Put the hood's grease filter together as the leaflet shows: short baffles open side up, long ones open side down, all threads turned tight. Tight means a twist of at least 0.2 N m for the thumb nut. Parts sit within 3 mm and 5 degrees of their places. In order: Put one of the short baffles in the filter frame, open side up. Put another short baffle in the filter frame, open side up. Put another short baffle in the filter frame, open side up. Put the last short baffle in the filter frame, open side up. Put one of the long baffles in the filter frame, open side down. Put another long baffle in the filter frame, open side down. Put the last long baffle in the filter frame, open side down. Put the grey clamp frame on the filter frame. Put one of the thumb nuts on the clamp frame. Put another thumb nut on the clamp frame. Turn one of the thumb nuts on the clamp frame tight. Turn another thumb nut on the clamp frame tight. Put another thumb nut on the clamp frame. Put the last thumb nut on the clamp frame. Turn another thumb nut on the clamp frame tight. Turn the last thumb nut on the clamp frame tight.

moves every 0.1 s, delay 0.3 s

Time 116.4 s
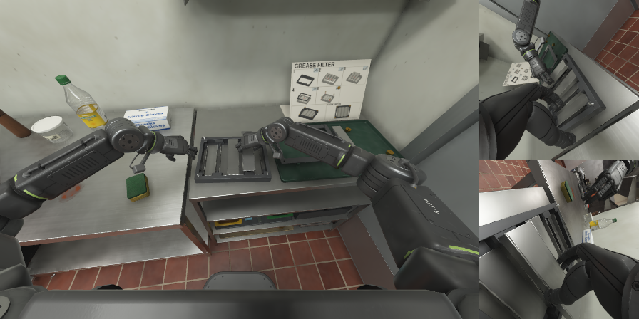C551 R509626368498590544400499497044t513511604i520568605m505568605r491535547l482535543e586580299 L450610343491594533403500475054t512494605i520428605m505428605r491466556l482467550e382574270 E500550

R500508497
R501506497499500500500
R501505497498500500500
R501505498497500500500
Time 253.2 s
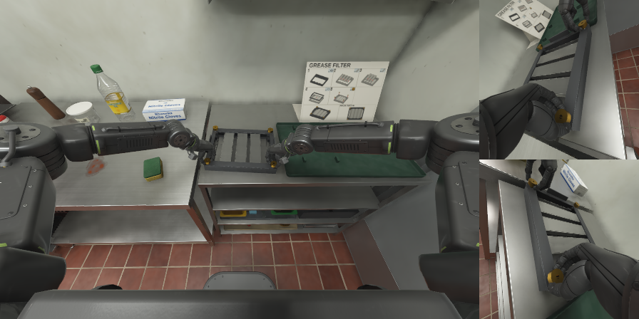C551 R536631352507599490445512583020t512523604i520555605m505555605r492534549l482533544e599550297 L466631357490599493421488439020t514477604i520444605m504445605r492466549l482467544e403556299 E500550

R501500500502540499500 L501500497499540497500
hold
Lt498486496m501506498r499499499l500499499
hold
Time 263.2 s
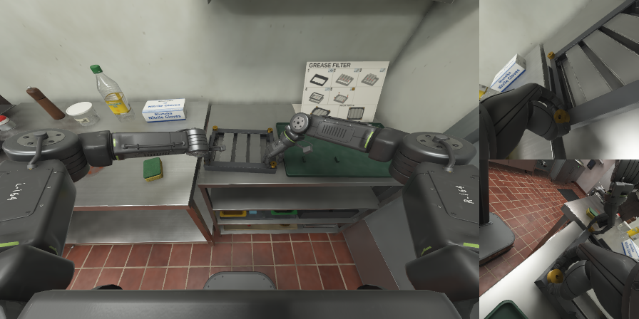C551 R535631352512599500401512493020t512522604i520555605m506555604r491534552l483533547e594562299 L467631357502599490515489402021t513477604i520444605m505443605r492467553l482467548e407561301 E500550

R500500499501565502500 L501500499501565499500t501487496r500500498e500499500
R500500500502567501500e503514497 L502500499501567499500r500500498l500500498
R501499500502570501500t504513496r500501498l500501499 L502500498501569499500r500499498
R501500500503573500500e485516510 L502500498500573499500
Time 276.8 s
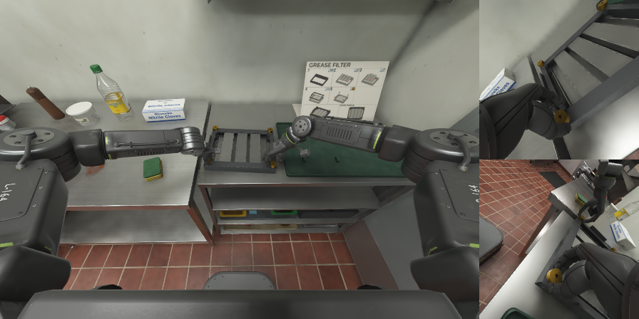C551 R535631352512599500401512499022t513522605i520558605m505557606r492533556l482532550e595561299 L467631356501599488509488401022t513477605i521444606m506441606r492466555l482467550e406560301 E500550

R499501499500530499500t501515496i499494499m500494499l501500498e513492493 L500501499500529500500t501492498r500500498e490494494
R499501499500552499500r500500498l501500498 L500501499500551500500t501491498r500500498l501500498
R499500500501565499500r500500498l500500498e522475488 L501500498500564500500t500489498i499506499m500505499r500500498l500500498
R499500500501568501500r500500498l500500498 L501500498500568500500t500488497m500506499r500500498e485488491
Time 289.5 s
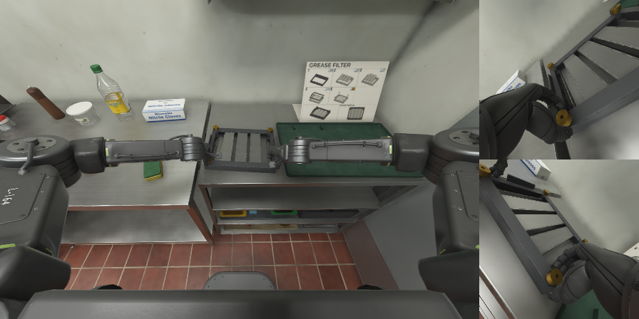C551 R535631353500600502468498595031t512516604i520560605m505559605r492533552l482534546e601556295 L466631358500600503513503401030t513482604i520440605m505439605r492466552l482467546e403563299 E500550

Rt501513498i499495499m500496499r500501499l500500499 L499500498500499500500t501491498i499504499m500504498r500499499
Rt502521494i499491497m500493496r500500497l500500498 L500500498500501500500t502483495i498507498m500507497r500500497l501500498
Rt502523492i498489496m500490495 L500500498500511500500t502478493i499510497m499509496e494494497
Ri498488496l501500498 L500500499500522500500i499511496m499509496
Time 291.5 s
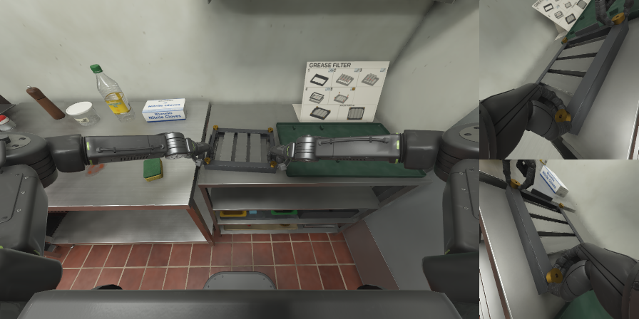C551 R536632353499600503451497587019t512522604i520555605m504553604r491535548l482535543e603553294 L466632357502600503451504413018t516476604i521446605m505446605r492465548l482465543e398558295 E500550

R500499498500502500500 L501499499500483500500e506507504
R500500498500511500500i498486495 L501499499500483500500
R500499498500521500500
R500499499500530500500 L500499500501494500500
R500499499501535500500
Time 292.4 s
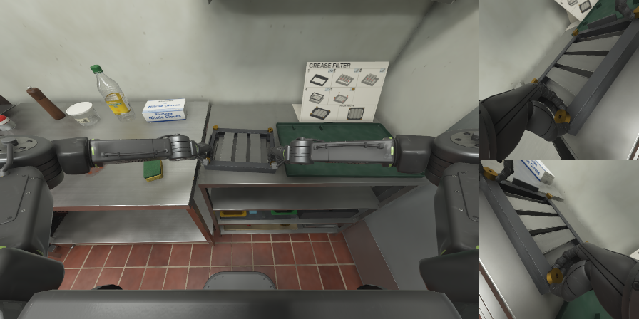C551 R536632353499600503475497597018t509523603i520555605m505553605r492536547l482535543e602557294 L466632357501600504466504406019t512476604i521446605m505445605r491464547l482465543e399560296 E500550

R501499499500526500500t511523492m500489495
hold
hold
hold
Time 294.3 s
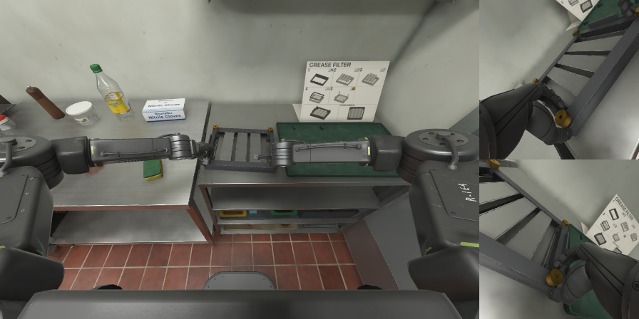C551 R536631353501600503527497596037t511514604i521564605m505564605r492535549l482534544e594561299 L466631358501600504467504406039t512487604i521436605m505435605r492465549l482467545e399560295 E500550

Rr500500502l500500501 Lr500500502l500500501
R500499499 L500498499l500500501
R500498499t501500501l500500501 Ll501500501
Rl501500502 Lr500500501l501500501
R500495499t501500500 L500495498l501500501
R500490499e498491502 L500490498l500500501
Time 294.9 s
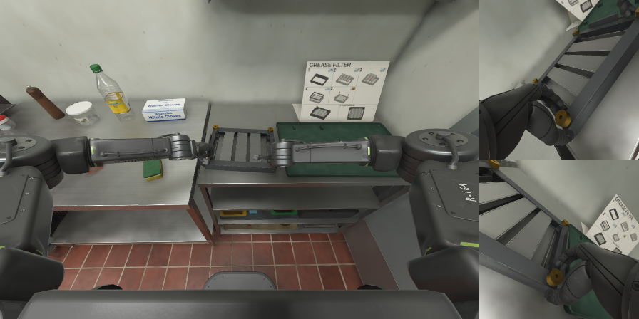C551 R536631353501600503527497596042t512512604i520567605m505566605r492534555l482533548e594561299 L466631358501600504467504406042t512489604i520433605m505434605r492466554l482467548e399560295 E500550

R501480498e500478502 L499480498l500500501
R502469496e501465502 L498469496e494480497
R507462490t500494500i500506500m500506500e504461497 L494462490t500505500i500494500m500494500
R513459481t500489500i500511500m500512500e512457490 L488459481t500511500i500489500m500488500
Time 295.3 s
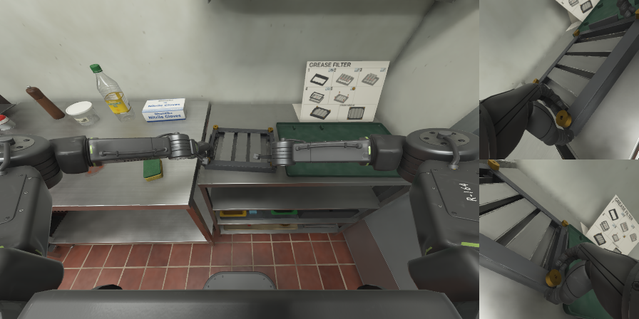C551 R536630353501600503527497596042t513512604i520567605m505566605r492534555l482533550e594560299 L466630357501600504467504406042t512489604i520433605m505434605r492466555l482467549e399559295 E500550

R521460470t500484500i500516500m500517500e521460481 L480460470t500516500i500484500m500484500
R528460459t500483499i500514500m500518500e530466471 L473461459t501518499i500486500m500482500
R530465457t500487498i500510499m500513500 L471466457499500500500i500490500
R526472462t500493499i500506499 L475472462i500493499
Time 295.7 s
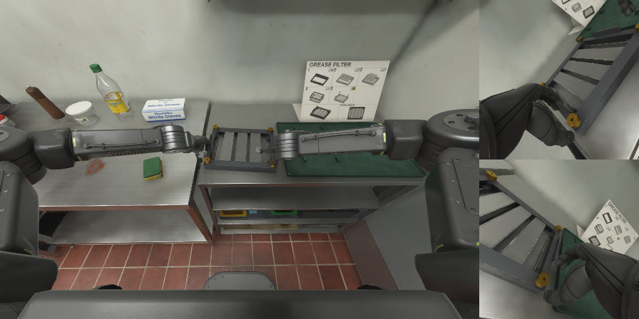C551 R537620350501600504527496596051t513507604i520572606m505571605r492534555l482533550e596549298 L465620355501600504467504406052t512493604i520428605m505429605r492466555l482467550e395553293 E500550

R519481473i500503499 L482481473
R511490485 L490489485
hold
hold
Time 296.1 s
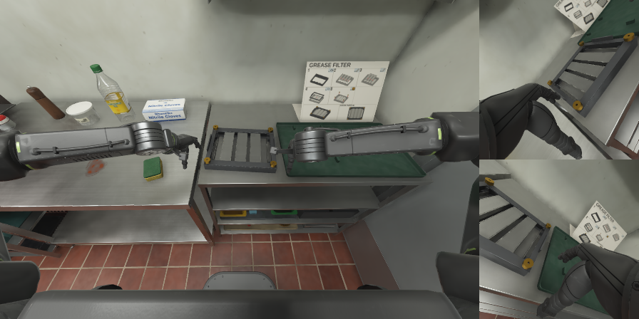C551 R545610340501600504527496596080t513491603i520586605m506588605r492534555l482533550e606540289 L457610345501600504467505406081t513510604i520413605m505412605r492466555l482467550e385549281 E500550

hold
hold
hold
hold
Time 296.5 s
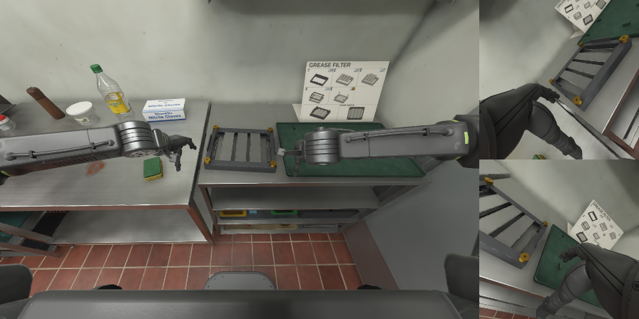C551 R548607336501600503527497596080t513489603i520589604m506590605r492534555l482533550e609539286 L454607340501600503467504406081t513510603i520411604m505411605r492466555l482467550e382548277 E500550

L500500499
R500499498
hold
R500499498
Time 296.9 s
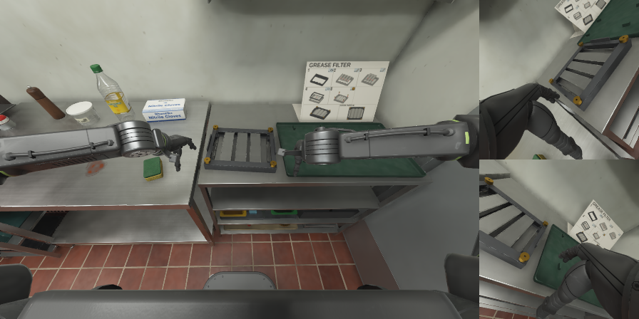C551 R548607335501600503527497596080t513490603i520589604m506590605r492534555l482533550e609539286 L454607340501600503467504406081t513510603i520411604m505411605r492466555l482467550e382548277 E500550

hold
hold
hold
hold
hold
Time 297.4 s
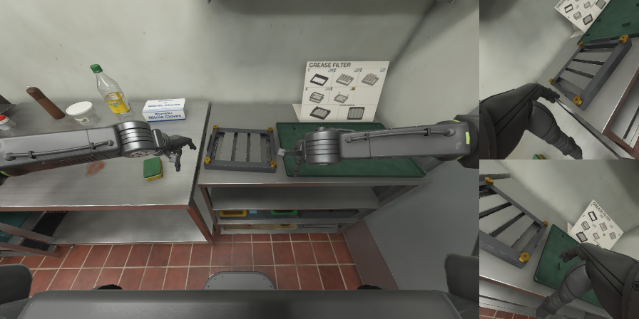C551 R548606335501600503527497596080t513490603i520589604m506590605r492534555l482533550e609539286 L454607340501600503467504406081t513510603i520411604m505411605r492466555l482467550e382548277 E500550

hold
hold
hold
hold
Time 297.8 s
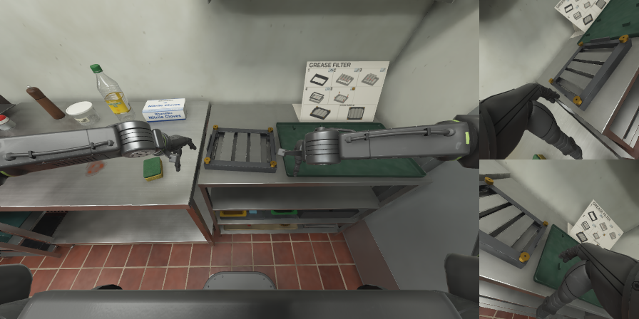C551 R548606335501600503527497596080t513490603i520589604m506590605r492534555l482533550e609539286 L454607340501600503467504406081t513510603i520411604m505411605r492466555l482467550e382548277 E500550

done
